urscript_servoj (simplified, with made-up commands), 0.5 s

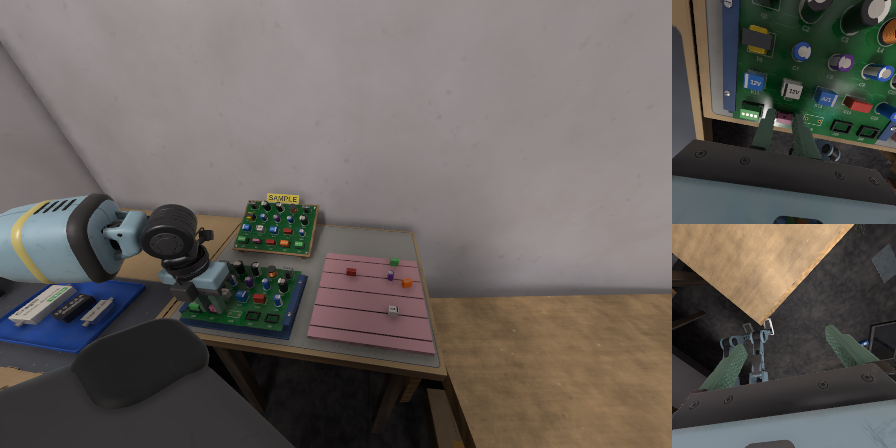R joints 132 80 -74 130 -69 110 -127, 341 -363 218, 0 0 -100, 0 -100 0, 110. L joints 102 101 -84 136 85 -80 60, 300 430 36, 0 0 -100, 41 -91 0, 25. Torso joints 385. Base. Head 32 36. Camera 196 46 471, 69 43 -59, 53 -85 0
right: servoj([2.2968, 1.4008, -1.2981, 2.2620, -1.2071, 1.9223, -2.2095])
right: rq_move(0)
left: servoj([1.7811, 1.7596, -1.4657, 2.3777, 1.4791, -1.4049, 1.0473])
left: rq_move(198)
set_torso([0.385])
set_base([0.000, 0.000, 0.0000])
set_head([0.5590, 0.6300])

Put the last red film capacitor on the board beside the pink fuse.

right: servoj([2.2959, 1.3997, -1.2987, 2.2606, -1.2081, 1.9220, -2.2099])
left: servoj([1.8313, 1.7227, -1.3535, 2.3718, 1.5823, -1.5278, 1.1332])
set_base([0.000, 0.000, 0.0002])
set_head([0.5569, 0.6303])
